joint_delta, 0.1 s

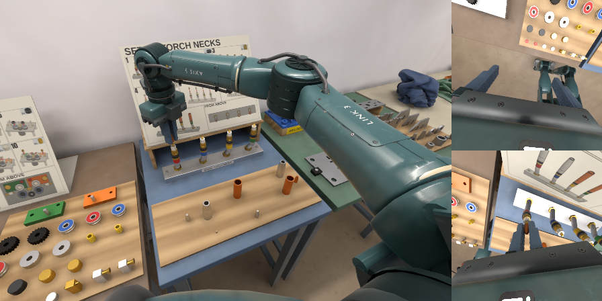R joints 93 12 -91 57 -87 91 -167, 583 -77 971, 0 0 -100, 53 -85 0, 11. L joints 5 107 12 124 113 -94 36, 314 364 1067, 0 0 -100, 0 -100 0, 110. Torso joints 378. Base. Head -24 41. Camera 106 -34 1315, 69 -31 -65, -41 -91 0

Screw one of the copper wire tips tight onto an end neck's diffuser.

R497500499500498497501489 B500500500
